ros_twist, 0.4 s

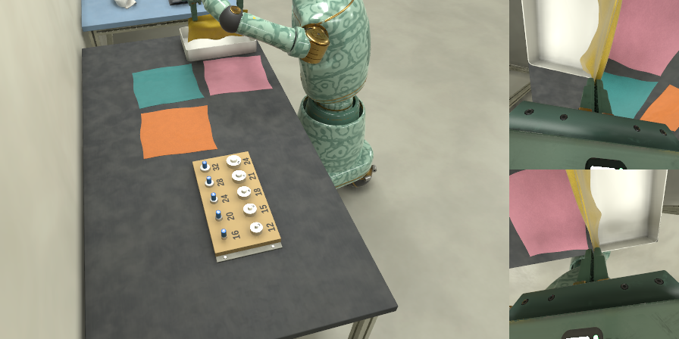R 439 -10 200, 1 1 -100, 34 -94 -1, 2. L 618 50 198, -1 0 -100, -33 94 0, 3. Base. Camera 283 1736 1078, 4 -69 -72, -100 -6 0

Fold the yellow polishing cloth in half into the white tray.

right_twist: {linear: {x: 0.000, y: 0.000, z: 0.000}, angular: {x: 0.00, y: 0.00, z: 0.00}}
right_gripper: {position: 0.004}
left_twist: {linear: {x: 0.000, y: 0.000, z: 0.000}, angular: {x: 0.00, y: 0.00, z: 0.00}}
left_gripper: {position: 0.005}
cmd_vel: {linear: {x: 0.003, y: -0.045}, angular: {z: -0.046}}
